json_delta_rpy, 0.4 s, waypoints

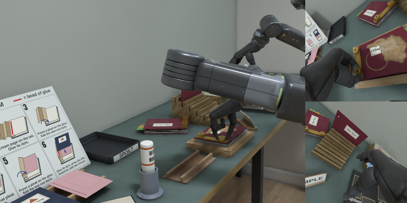R 457 -324 187, 0 0 -100, 100 0 0, 96, tips 15 -12 123, 21 106 124, 4 106 125, -13 107 122, -28 104 102. L 379 52 58, 0 -1 -100, -96 -27 1, 8, tips 15 -31 124, 17 -64 125, 6 -45 63, -10 -43 56, -22 -42 51. Base. Camera -94 1082 495, 57 -78 -26, -82 -57 -6

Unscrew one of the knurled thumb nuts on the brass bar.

{"right": {"position": {"x": 0.0, "y": 0.3, "z": 0.4}}, "left": {"position": {"x": -0.5, "y": 1.3, "z": 0.4}, "rotation": {"roll": 0.5, "pitch": -0.1, "yaw": 42.9}, "grip": 0.00, "thumb": {"thumb_x": 0.4, "thumb_y": -10.8, "thumb_z": -3.0}, "index": {"index_x": -0.1, "index_y": 11.6, "index_z": -3.7}, "ring": {"ring_x": -0.9, "ring_y": 0.3, "ring_z": 0.1}, "little": {"little_x": 0.4, "little_y": 0.0, "little_z": 0.0}}, "base": {"forward": -0.1, "left": 0.0, "turn_left": 0.0}}
